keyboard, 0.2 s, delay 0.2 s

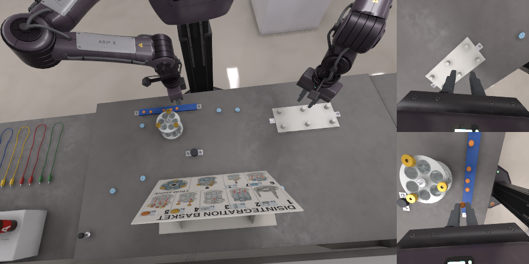R -144 690 444, 0 100 0, -24 0 97, 12. L 329 634 377, 0 100 0, -74 0 67, 30. Base. Camera 790, -8 92 39, 100 9 0

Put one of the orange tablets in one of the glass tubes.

R> a25 r7 s33 q6 x3 L> a1
